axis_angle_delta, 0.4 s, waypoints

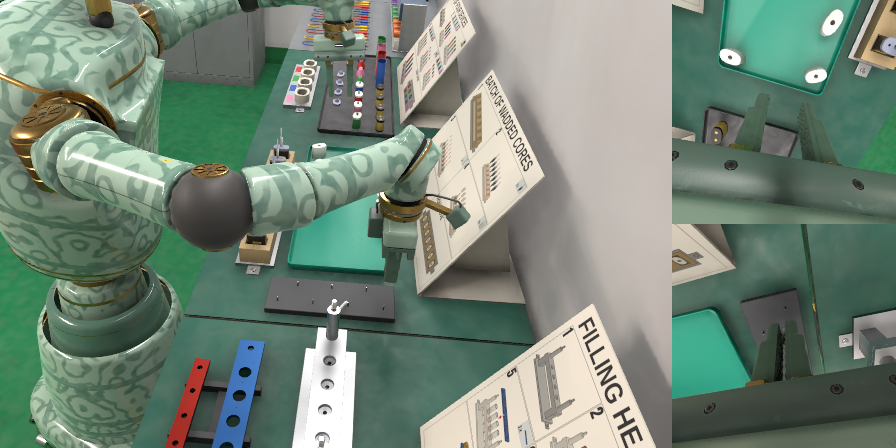R 582 -302 95, -1 -1 -100, -14 -99 1, 5. L 543 233 170, 7 -12 -99, -99 8 -8, 30. Base. Camera 411 -941 678, 10 79 -60, 100 -8 5

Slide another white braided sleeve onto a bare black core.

right position: -4.4 4.4 5.4; rotation: -0.35 0.90 -0.26 0.2; gripper: 0.7
left position: 0.0 0.0 0.0
